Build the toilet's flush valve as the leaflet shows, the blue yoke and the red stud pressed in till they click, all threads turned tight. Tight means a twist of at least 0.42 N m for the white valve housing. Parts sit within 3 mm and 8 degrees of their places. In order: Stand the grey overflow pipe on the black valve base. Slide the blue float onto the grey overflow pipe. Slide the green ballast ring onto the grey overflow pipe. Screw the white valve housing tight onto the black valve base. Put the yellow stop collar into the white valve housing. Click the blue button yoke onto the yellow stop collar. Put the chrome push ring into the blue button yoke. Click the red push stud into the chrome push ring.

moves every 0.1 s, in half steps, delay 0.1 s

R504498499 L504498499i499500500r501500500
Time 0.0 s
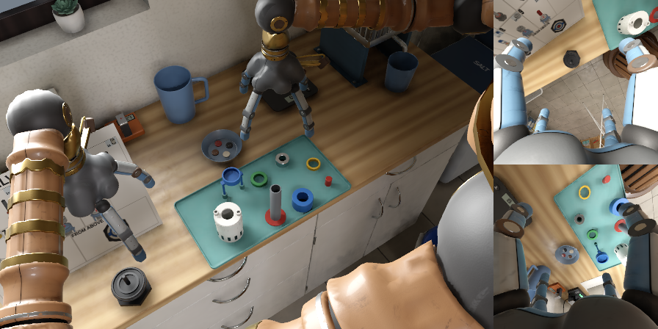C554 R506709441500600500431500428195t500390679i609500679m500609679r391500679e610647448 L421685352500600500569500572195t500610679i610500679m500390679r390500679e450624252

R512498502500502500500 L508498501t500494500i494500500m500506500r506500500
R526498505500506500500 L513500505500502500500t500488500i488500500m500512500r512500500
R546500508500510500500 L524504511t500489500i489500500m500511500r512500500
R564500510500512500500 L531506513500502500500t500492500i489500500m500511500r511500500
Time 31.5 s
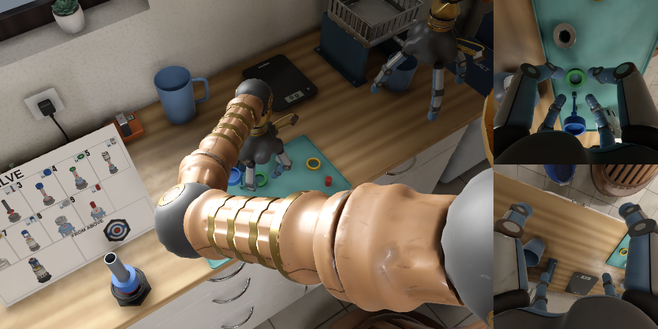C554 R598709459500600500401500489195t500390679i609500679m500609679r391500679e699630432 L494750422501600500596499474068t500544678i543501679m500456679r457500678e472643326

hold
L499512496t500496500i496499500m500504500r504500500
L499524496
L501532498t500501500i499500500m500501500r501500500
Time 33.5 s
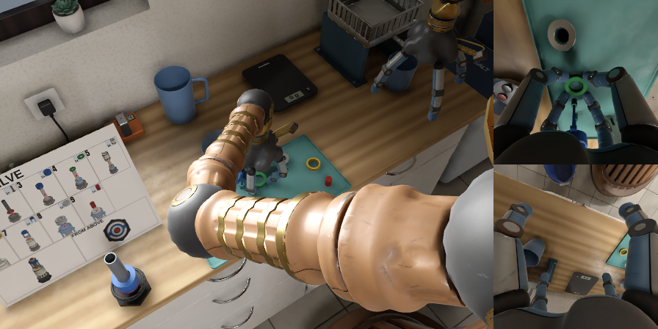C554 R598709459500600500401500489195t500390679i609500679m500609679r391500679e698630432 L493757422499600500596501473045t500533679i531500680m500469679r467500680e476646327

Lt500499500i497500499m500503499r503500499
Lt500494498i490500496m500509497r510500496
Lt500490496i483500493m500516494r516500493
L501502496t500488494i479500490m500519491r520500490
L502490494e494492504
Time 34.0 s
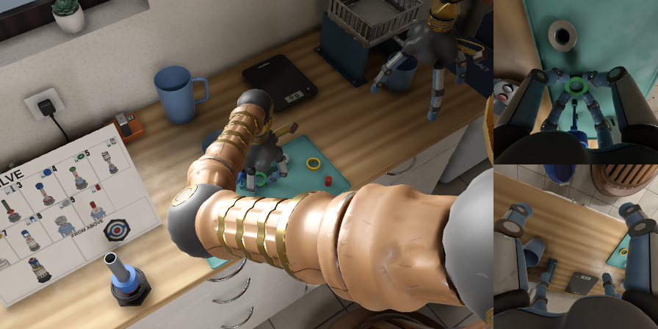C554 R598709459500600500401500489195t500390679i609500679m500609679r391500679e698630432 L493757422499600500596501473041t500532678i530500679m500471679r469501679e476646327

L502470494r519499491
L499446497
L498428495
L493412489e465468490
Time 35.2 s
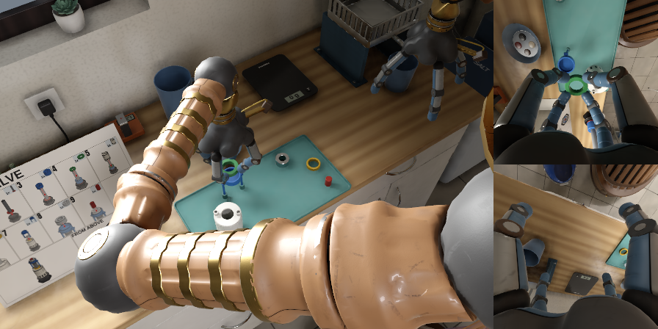C554 R598709459500600500401500489195t500390679i609500679m500609679r391500679e699630432 L472716401499600501596501473041t500531678i529500679m500471679r469500679e452630298

L422478421e476478425
L424478422e480478427
L423478423498500499500e483478428
L423478423e487476429
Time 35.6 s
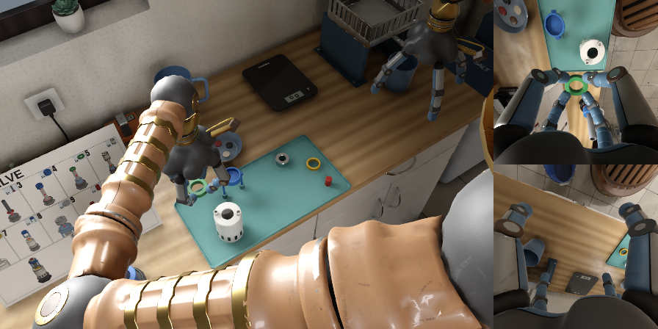C554 R598709459500600500401500489195t500390679i609500679m500609679r391500679e699630432 L457712386499600501596501473041t500531678i529500679m500471679r469500679e448627284

L422478421e488474432
L422480421e492474433
L423480423e495474437
L423478423e496474441
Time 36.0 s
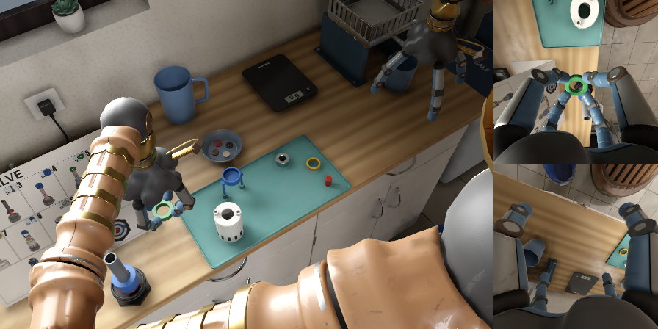C554 R598709459500600500401500489195t500390679i609500679m500609679r391500679e699630432 L438707367500600501596500473041t500531678i529500679m500471679r469500679e446620263

L425478424e497472444
L430478430
L438482437
L449492447
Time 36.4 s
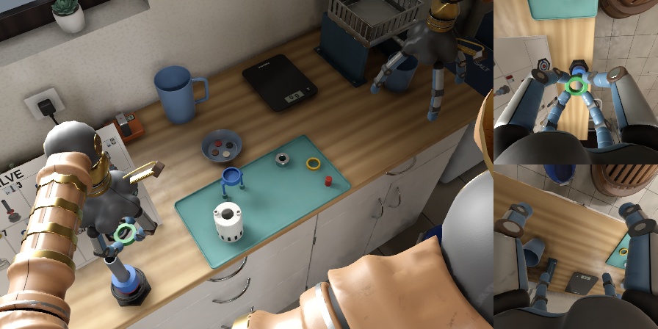C554 R598709459500600500401500489195t500390679i609500679m500609679r391500679e699630432 L422703351500600501596500473041t500531678i529500679m500471679r469500679e446615250

L463504461e502492484
L479522475e501500496
L491532488
L499528496
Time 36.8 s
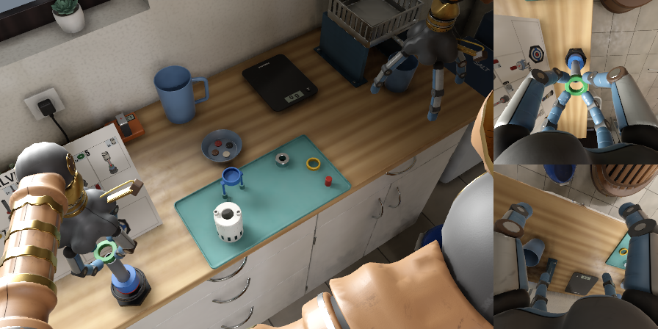C554 R598709459500600500401500489195t500390679i609500679m500609679r391500679e699630432 L416707345500600500596500473041t500531678i529500679m500471679r469500679e447615247

L503516499
L501506498
hold
hold
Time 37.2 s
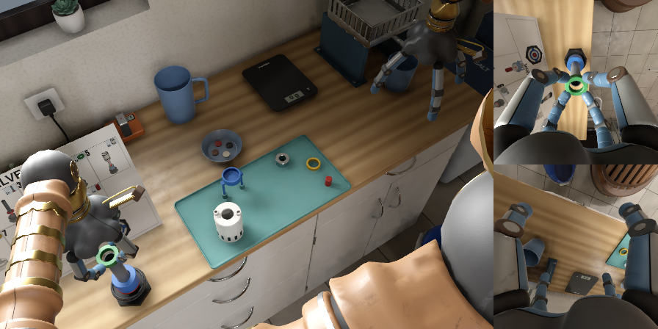C554 R598709459500600500401500489195t500390679i609500679m500609679r391500679e699630432 L416710345500600500596500473041t500531678i529500679m500471679r469500679e448617248

hold
hold
Lt500490496r518500492
L504498501
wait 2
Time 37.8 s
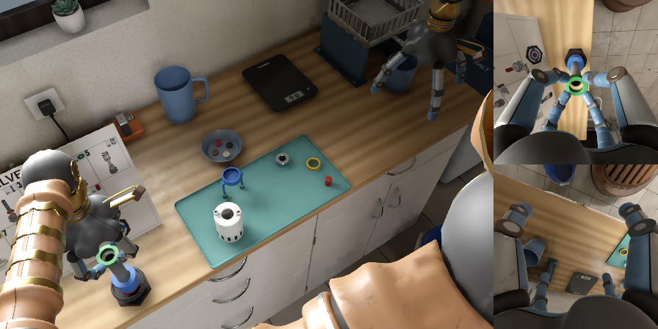C554 R598709459500600500401500489195t500390679i609500679m500609679r391500679e699630432 L416710345500600500596500473041t500532678i529500679m500471678r469501679e448617248

hold
L500506500
L499514502
L502516501
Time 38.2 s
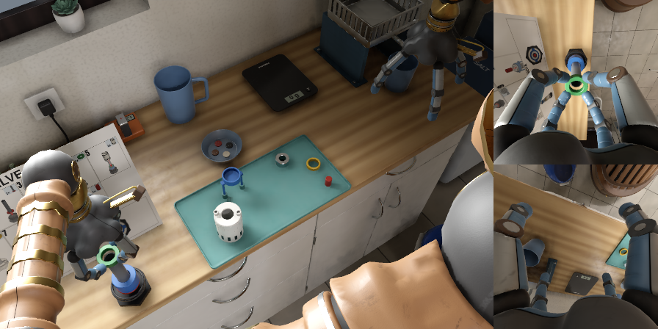C554 R598709459500600500401500489195t500390679i609500679m500609679r391500679e699630432 L416711346500600500596500473041t500532678i529500679m500471678r469501679e448617249

L503518499
L503528499
L503538499
L501552496e505520515
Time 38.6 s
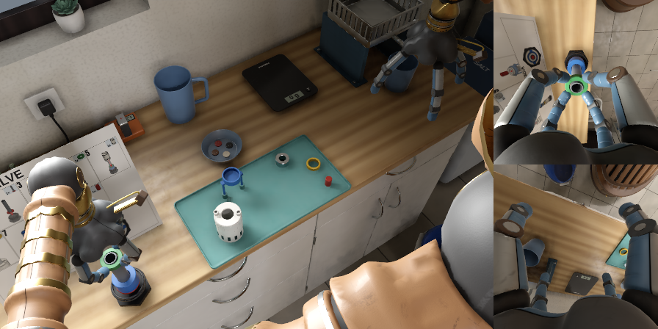C554 R598709459500600500401500489195t500390679i609500679m500609679r391500679e699630432 L416717346500600500596500473041t500532678i529500679m500471678r469501679e449620250

L501562496e507524517
L503564499e510530520
L503560499e511528521
L501546498
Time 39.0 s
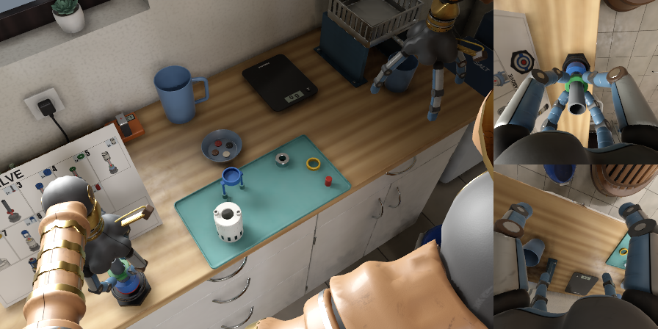C554 R598709459500600500401500489195t500390679i609500679m500609679r391500679e699630432 L416732346500600500596500473041t500532678i529500679m500471678r469501679e451627254

L501532498
L503520497
L503510499
L501504498
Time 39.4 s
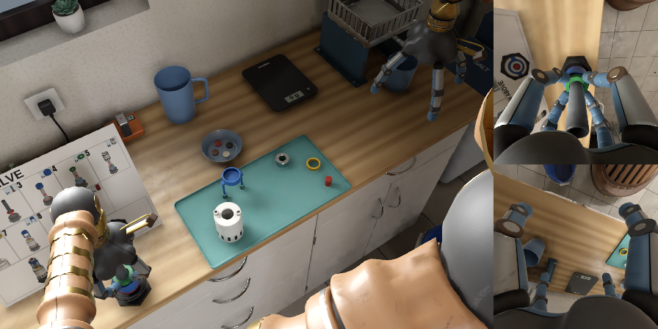C554 R598709459500600500401500489195t500390679i609500679m500609679r391500679e699630432 L416737346500600500596500473041t500532678i529500679m500472678r469501679e452629255

Lt500489495r517498492
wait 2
L501502496t500494498i490500496m500509496r509499497
L501500496t500500501i499500500m500501500r501500500
L501498496t500501500i501500500m500499500r499500500
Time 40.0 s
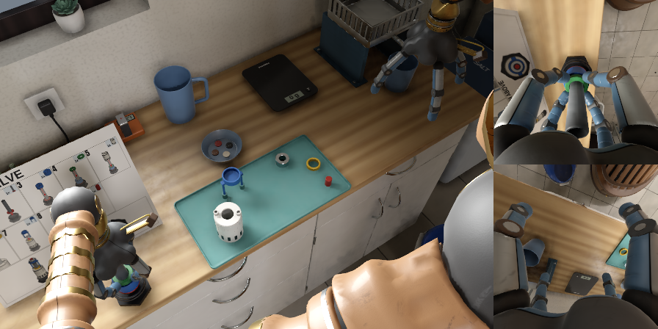C554 R598709459500600500401500489195t500390679i609500679m500609679r391500679e698630432 L416737346500600500596500473042t500532679i530500679m500471679r468501679e452629255

Lt500502500i501500500m500499500r499500500
L501498498t500502499i502500499m500498499r498500499
Lt500503499i502500499m500498499r497500499
Lt500508500i512500499m500489500r491500499
L501496498t500513501i515500500m500485501r487500500
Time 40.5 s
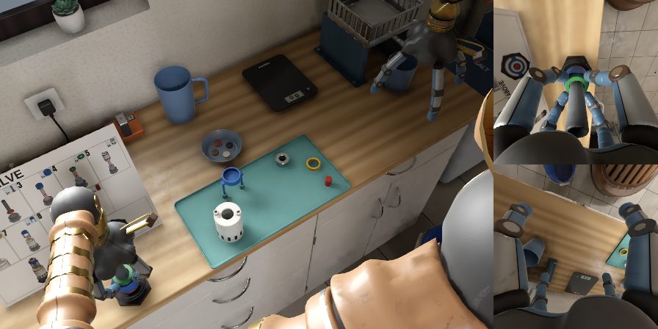C554 R598709459500600500401500489195t500390679i609500679m500609679r391500679e699630432 L416737346500600500596500473052t500538678i535500679m500466678r464501678e452629255

L501484498t500517501i518500501m500481501r484499501
L501470498t500512500i513500500m500486500r487499500
L501454498t500506500i508500500e488476493
L504438499t500501500e484470490
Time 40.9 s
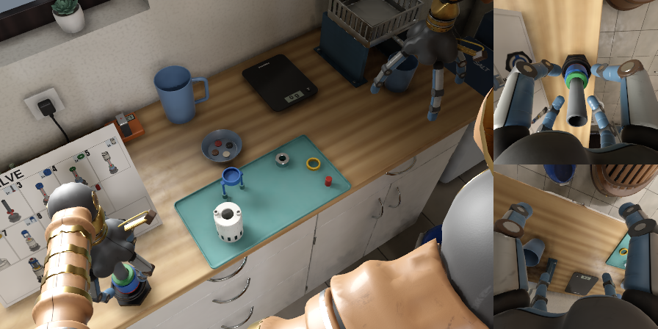C554 R598709459500600500401500489195t500390679i609500679m500609679r391500679e699630432 L416731346499600500596501473087t500554679i552500679m500448679r448500679e451626253

L511422504e484468490
L520414509e484466492
L534424519e485472501
L549442528499498497500e489484513
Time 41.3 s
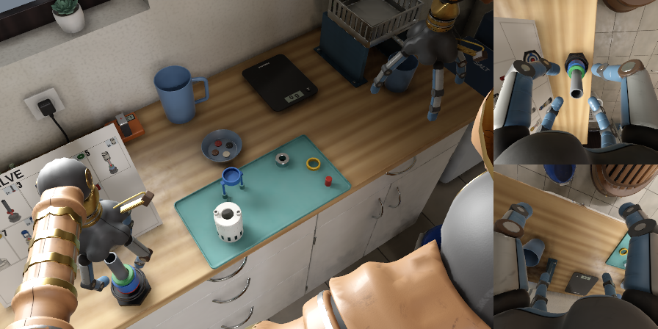C554 R598709459500600500401500489195t500390679i609500679m500609679r391500679e699630432 L420714348499600501596501473088t500554679i554500679m500446679r446500678e448619250

L565462538499496497500e493498525
L577482547500496500500e496510535
L583502551500496500500e500522542
L586514550e503528550
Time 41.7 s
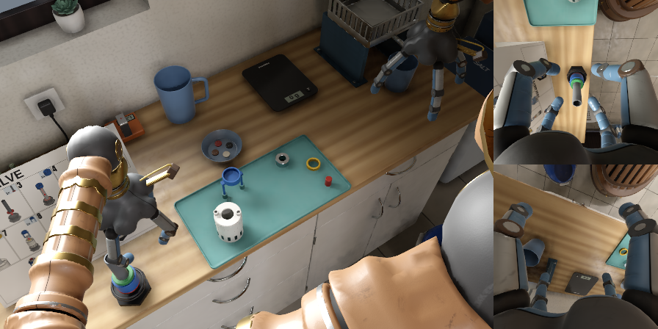C554 R598709459500600500401500489195t500390679i609500679m500609679r391500679e699630432 L436709359499600500597501477088t500554679i554500679m500446679r446500678e447621256

L587520553501498498500e506530553
L588522551501496498500e507532556
L588520551500496500500e509532558
L586520550500498500500e512534560
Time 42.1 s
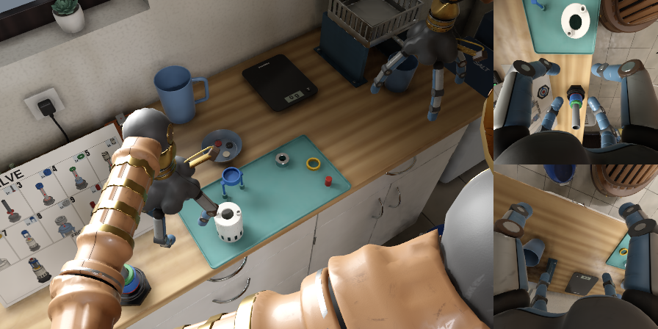C554 R598709459500600500401500489195t500390679i609500679m500609679r391500679e699630432 L455714371500600500598500479088t500554679i554500679m500446679r446500678e449628268

L580518548500496500500e515532559
L574518544e516528555
L559526532503498499500e516526544
L541534521
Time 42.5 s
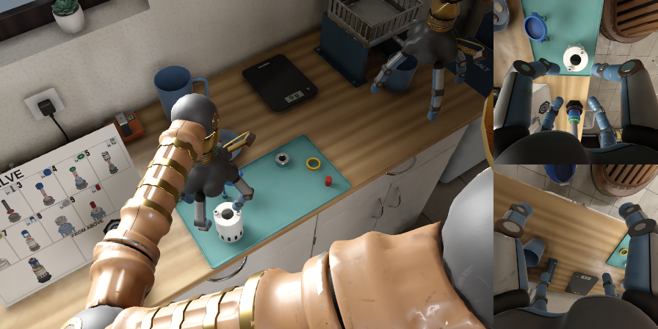C554 R598709459500600500401500489195t500390679i609500679m500609679r391500679e699630432 L471719381500600500598500481088t500554679i554500679m500446678r446500678e452634279

L522536510
L508536503
L503528499
L501516496
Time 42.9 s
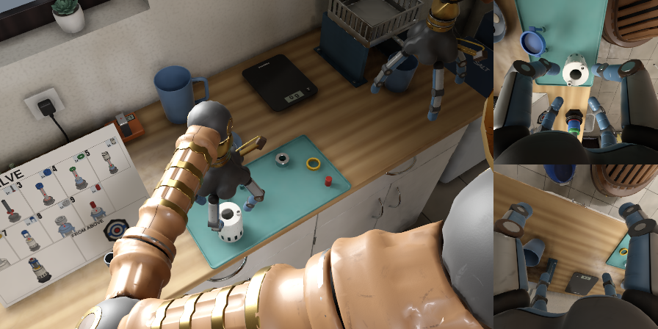C554 R598709459500600500401500489195t500390679i609500679m500609679r391500679e699630432 L474727383500600500598500481088t500554679i554500679m500446678r446500678e455638282

hold
hold
hold
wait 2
L498500495
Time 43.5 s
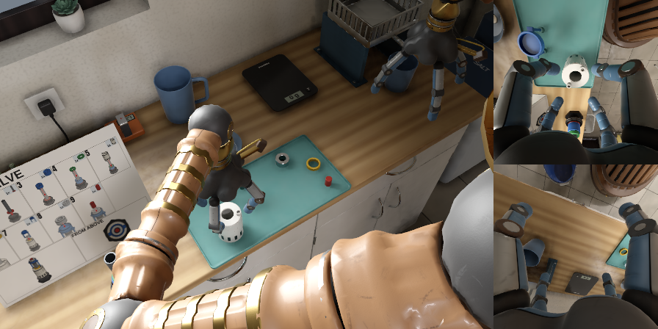C554 R598709459500600500401500489195t500390679i609500679m500609679r391500679e699630432 L474727383500600500598500481088t500554679i554500679m500446678r446500678e455639281

hold
hold
hold
L501512498t500496500i496500500m500504500r504500500
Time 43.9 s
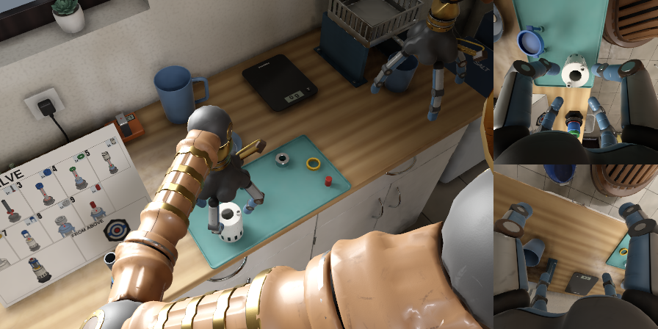C554 R598709459500600500401500489195t500390679i609500679m500609679r391500679e699630432 L474728383500600500598500481088t500554679i554500679m500446678r446500678e455639281

L501526498
L501540498499500502500t500499500i498500500m500501500r501500500e508510513
L503550499t500495499i493500499m500506499r506500499e510512514
L501546498t500499500i499500500m500501500r501500500e513514511
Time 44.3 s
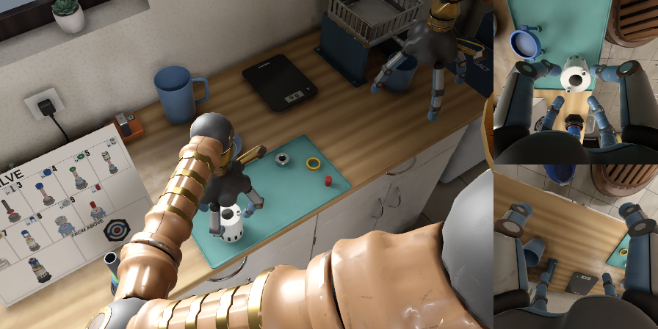C554 R598709459500600500401500489195t500390679i609500679m500609679r391500679e699630432 L474736383500600500598500481080t500550679i549500679m500450678r450500678e457641283

L499532496t500496499i496500499m500504499r504500499e511512506
L501520496t500501501i502500501m500499501r499500501
L501512496t500501500i502500500
hold
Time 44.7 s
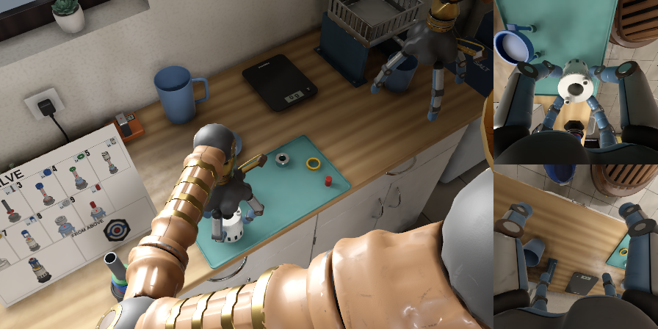C554 R598709459500600500401500489195t500390679i609500679m500609679r391500679e699630432 L474742383500600500598500481077t500548679i548500679m500451679r451500679e459643284

Lt500501500i501500500
L501500498
hold
hold
hold
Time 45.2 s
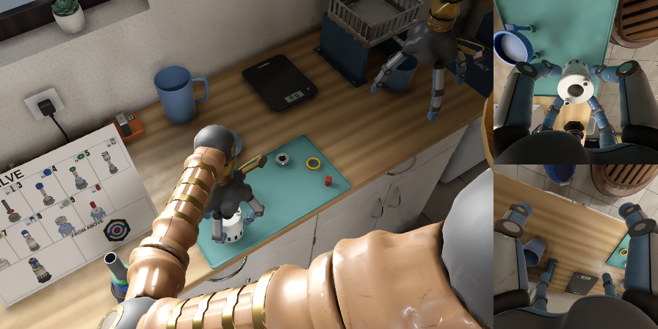C554 R598709459500600500401500489195t500390679i609500679m500609679r391500679e699630432 L474742383500600500598500481079t500549679i550500679m500451679r451500679e459643284

Lt500495500i495500500m500505500r505500500
hold
Lt500495500i495500500m500505500r505500500
Lt500495500i495500500m500505500r505500500
Lt500495500i495500500m500505500r505500500
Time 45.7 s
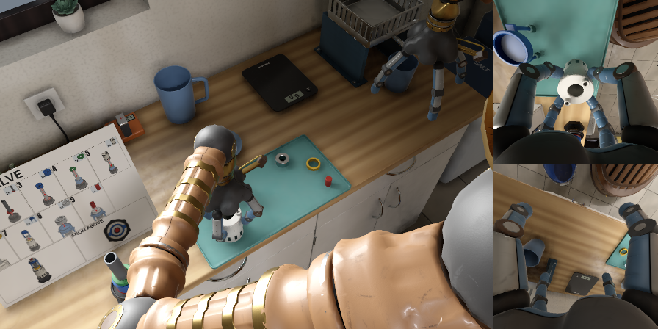C554 R598709459500600500401500489195t500390679i609500679m500609679r391500679e699630432 L474742383500600500598500481067t500543679i544500679m500457679r457500679e459643284

Lt500501500i499500500m500505500r505500500
Li501500500m500502500r505500500
Lt500493497i491500497m500508497r507500497
Lt500480493i474500490m500524490r523500490
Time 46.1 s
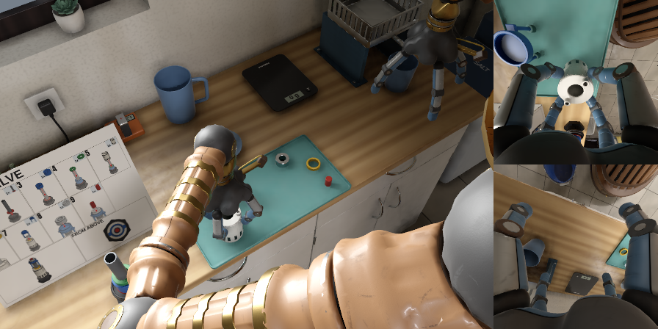C554 R598709459500600500401500489195t500390679i609500679m500609679r391500679e699630432 L474742383500600500598500481064t500543679i543500679m500460679r460500679e459643284

Lt500471487i460500480m500538479r537500479
L501490496t500469485i457501476m500542475r541500476
L499478496i458501477m501542476
L496462494m501541477
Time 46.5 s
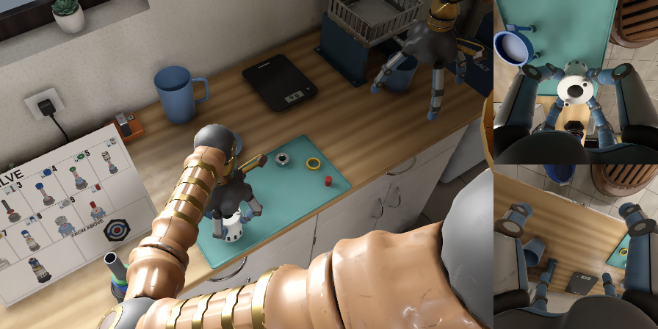C554 R598709459500600500401500489195t500390679i609500679m500609679r391500679e699630432 L474740383499600500598501481060t500541678i541499678m499461678r462500678e459643283

L492446493e482478496
L481430487e474468489
L466422477498498499500e472462477
L451424465e474462465
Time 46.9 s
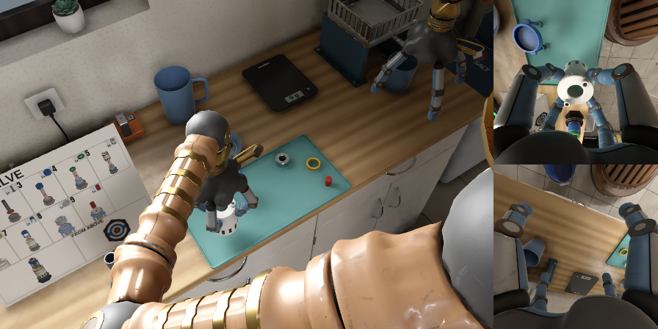C554 R598709459500600500401500489195t500390679i609500679m500609679r391500679e699630432 L470726380499600500598501482060t500540678i541499678m499461678r462500678e454636279

L437434456501498498500e476460455
L426442452e477460451
L425446449498498499500e481462453
L425446449498498499500e482460455
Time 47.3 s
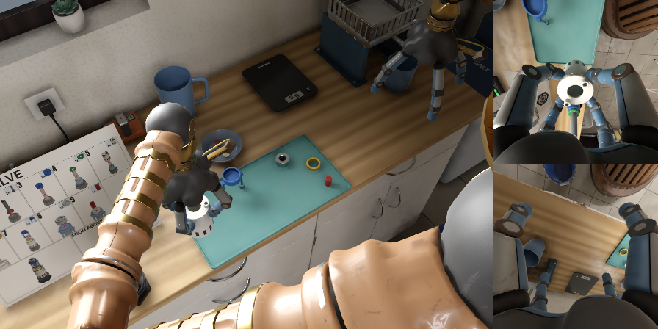C554 R598709459500600500401500489195t500390679i609500679m500609679r391500679e699630432 L455712370500600500599500483060t500540678i541499678m499461678r462500678e449628267

L425446449500498500500e484458456
L425448449500496500500e488460457
L425448449e488460462
L425448449
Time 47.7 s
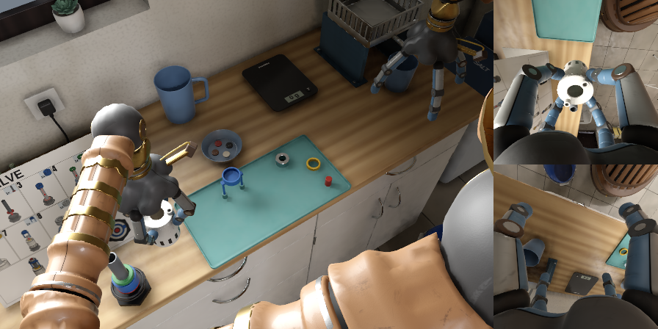C554 R598709459500600500401500489195t500390679i609500679m500609679r391500679e699630432 L438700359500600500599500485060t500540678i541499678m499461678r462500678e446619256

L424446451500498500500r540499477
L432452454498496499500
L440458459e492466480
L452470468e493470485
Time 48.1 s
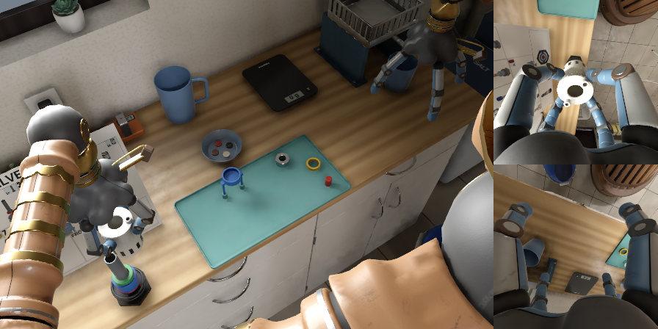C554 R598709459500600500401500489195t500390679i609500679m500609679r391500679e699630432 L424691350501600500599499487060t500540678i541499678m499461678r462500678e446613249

L463486474499498502500
L477506481
L489522490
L496528494
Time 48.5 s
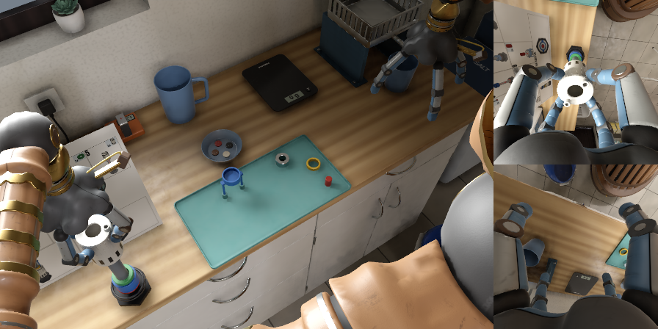C554 R598709459500600500401500489195t500390679i609500679m500609679r391500679e699630432 L416691345500600500599500488060t500540678i541499678m499461678r462500678e446610246

L501520498
L503510499
hold
L501498498
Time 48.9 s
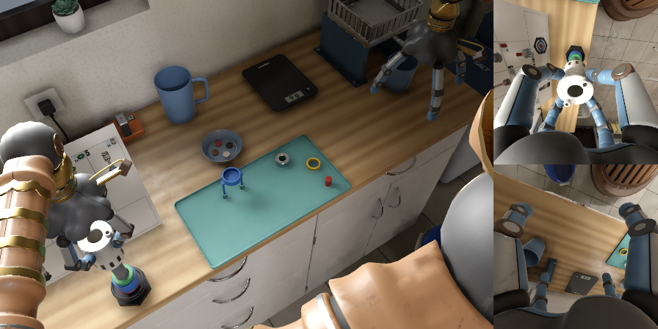C554 R598709459500600500401500489195t500390679i609500679m500609679r391500679e699630432 L416694345500600499599500488060t500540678i541499678m499461678r462500678e446612246

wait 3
L503498499i458501476r540498478
hold
L504498499
hold
hold
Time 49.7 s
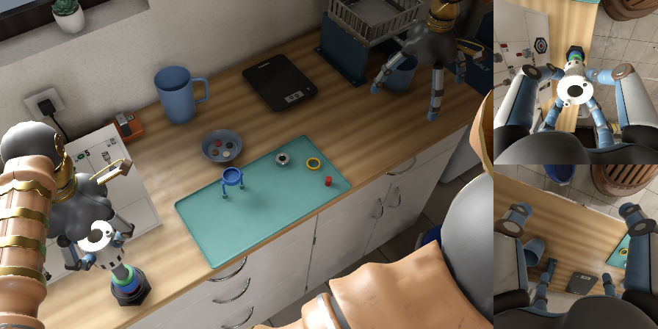C554 R598709459500600500401500489195t500390679i609500679m500609679r391500679e699630432 L416694346500600499599500488060t500540678i541499678m500461678r462499678e446612246

hold
L501510498
L499526497503500499500
L501540496e506518506
L503552497e505520510
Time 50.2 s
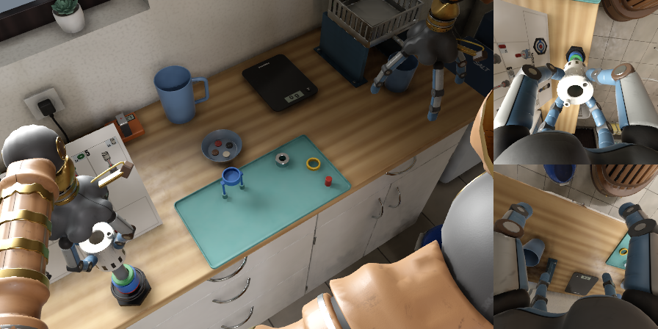C554 R598709459500600500401500489195t500390679i609500679m500609679r391500679e699630432 L416698345501600500599500488060t500540678i541499678m500461678r462499678e447615246

L503558499e508526513
L501558498e510528514
L503558499e510528514
L503558499e509528516
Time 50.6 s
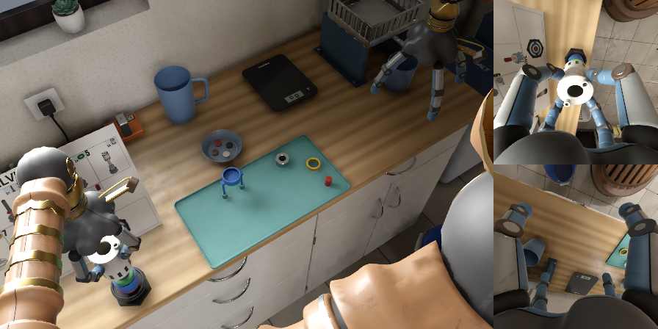C554 R598709459500600500401500489195t500390679i609500679m500609679r391500679e699630432 L416712345501600500599499488060t500540678i541499678m500461678r462499678e449621249

L503558499e509528516
L503558499e509528516
L501554496e509526516
L501546496e509522516
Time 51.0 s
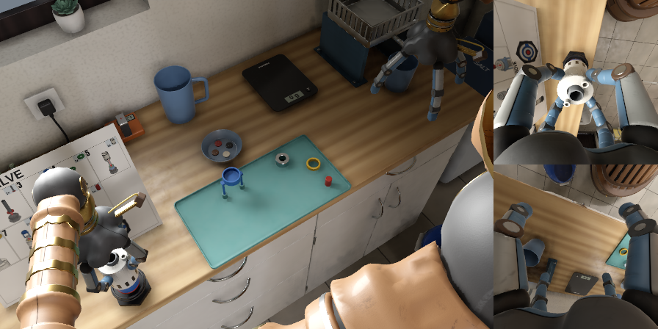C554 R598709459500600500401500489195t500390679i609500679m500609679r391500679e699630432 L416725346501600500599499488060t500540678i541499678m500461678r462499678e452627252

L501532498e506516513
L503522499e502512511
L503514499
L503510499
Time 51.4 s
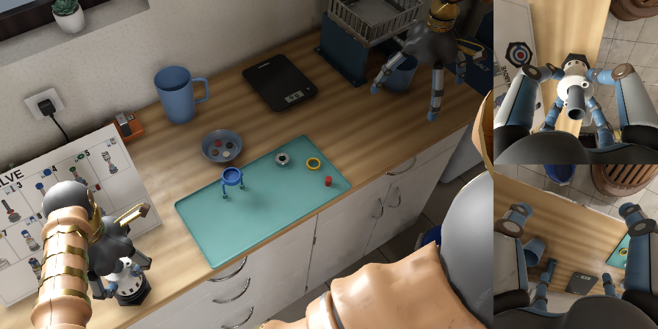C554 R598709459500600500401500489195t500390679i609500679m500609679r391500679e699630432 L416732345501600500599499488060t500540678i541499678m500461678r462499678e453629253

hold
L501504498
hold
hold
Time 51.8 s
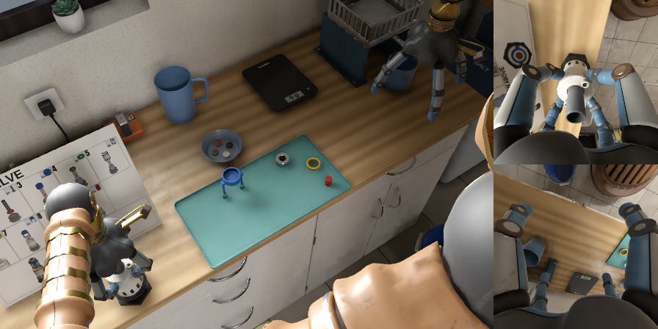C554 R598709459500600500401500489195t500390679i609500679m500609679r391500679e699630432 L416733345500600500599500488059t500540678i541499678m499461678r462499678e453630253

L501508498500506500500
L501514498500516500500
L501518498500534500500
L501524498500552500500i459501477r540500477
